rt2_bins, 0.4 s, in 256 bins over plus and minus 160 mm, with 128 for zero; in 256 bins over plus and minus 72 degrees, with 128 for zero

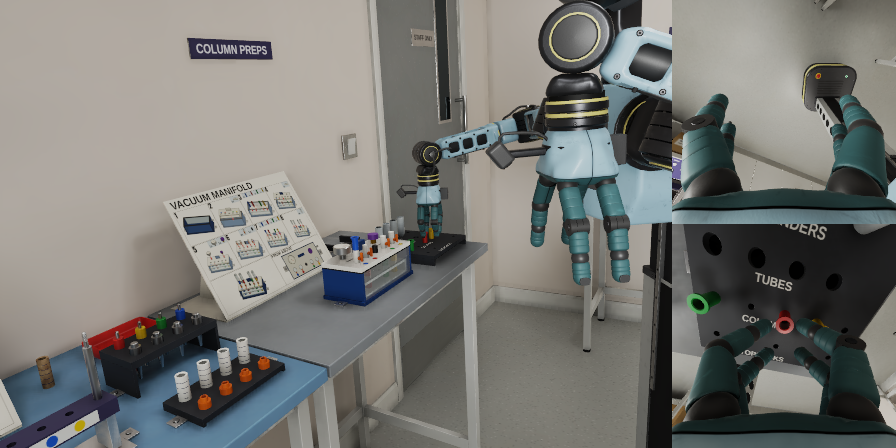R 342 -465 63, 0 1 -100, -30 -95 -1, 24, tips 18 -20 131, 19 20 131, -19 20 131, -19 -20 131. L 291 417 266, 0 0 -100, 0 -100 0, 112, tips 19 66 131, 19 -66 131, -19 -66 131, -19 66 131. Base. Camera 510 972 451, 7 -97 -23, -99 -5 -9

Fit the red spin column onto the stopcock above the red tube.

0 128 128 127 128 128 128 206 128 130 128 128 125 127 128 127 128 128 130 128 128 128 128 128 128 128 0 128 128 128 128 128 128 128 128 128 128 128 128 128 128 128
